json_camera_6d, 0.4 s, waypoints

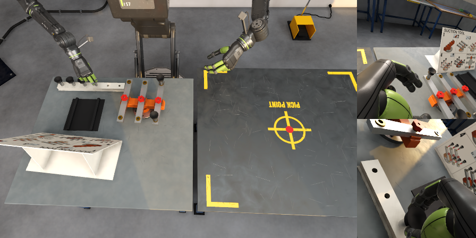R -460 -213 1121, 2 45 89, 52 76 -39, 22, tips 15 27 124, 25 64 126, 7 64 124, -10 40 61, -21 40 55. L 128 -236 869, -79 12 60, 21 -87 44, 44, tips 15 -17 124, 24 -76 125, 7 -76 125, -10 -40 66, -21 -39 60. Base. Camera 965, -3 -45 -89
{"right": {"position": [-0.460, -0.213, 1.121], "rotation": [0.855, -0.471, 0.217, 0.518, 0.759, -0.394], "gripper": 0.022, "thumb": [0.015, 0.027, 0.124], "index": [0.025, 0.064, 0.126], "middle": [0.007, 0.064, 0.124], "ring": [-0.010, 0.040, 0.061], "little": [-0.021, 0.040, 0.055]}, "left": {"position": [0.128, -0.236, 0.869], "rotation": [-0.581, -0.470, -0.665, 0.206, -0.875, 0.439], "gripper": 0.044, "thumb": [0.015, -0.017, 0.124], "index": [0.024, -0.076, 0.125], "middle": [0.007, -0.076, 0.125], "ring": [-0.010, -0.040, 0.066], "little": [-0.021, -0.039, 0.060]}, "base": [0.000, 0.000, 0.000]}

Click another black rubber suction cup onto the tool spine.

{"right": {"position": [-0.450, -0.234, 1.048], "rotation": [0.844, -0.485, 0.228, 0.535, 0.748, -0.391], "gripper": 0.006, "thumb": [0.016, 0.042, 0.120], "index": [0.023, 0.054, 0.123], "middle": [0.006, 0.059, 0.122], "ring": [-0.010, 0.041, 0.058], "little": [-0.021, 0.041, 0.052]}, "left": {"position": [0.128, -0.237, 0.869], "rotation": [-0.580, -0.471, -0.665, 0.206, -0.874, 0.439], "gripper": 0.044, "thumb": [0.015, -0.018, 0.124], "index": [0.024, -0.076, 0.125], "middle": [0.007, -0.077, 0.125], "ring": [-0.010, -0.040, 0.066], "little": [-0.021, -0.039, 0.060]}, "base": [0.000, 0.000, 0.000]}
